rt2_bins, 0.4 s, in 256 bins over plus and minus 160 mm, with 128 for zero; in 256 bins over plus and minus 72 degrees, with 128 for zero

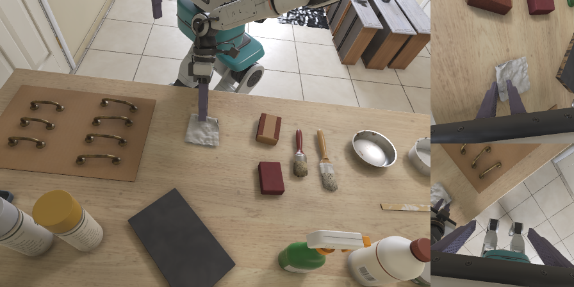R 366 70 250, 0 0 -100, 0 -100 0, 128. L 368 354 25, 30 39 -87, 65 59 48, 22. Camera 728 748 666, -41 -37 -83, -75 65 8

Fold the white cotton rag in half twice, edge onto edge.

0 128 128 128 128 128 128 0 122 123 150 120 135 129 203
